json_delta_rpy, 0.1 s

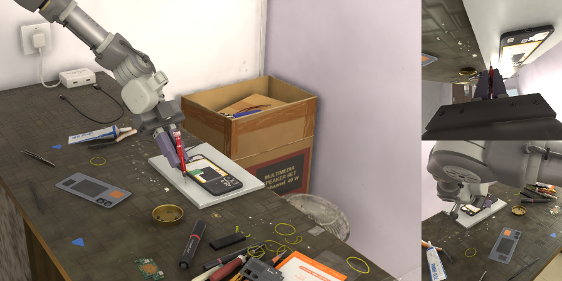R 580 -182 59, -5 -76 -65, 100 -6 0, 11. Camera -110 -1078 667, 59 67 -45, 76 -65 1

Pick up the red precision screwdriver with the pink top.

{"arm": {"position": {"x": 0.9, "y": 0.1, "z": 0.6}, "rotation": {"roll": 2.5, "pitch": -0.2, "yaw": 0.0}, "grip": 0.11}}
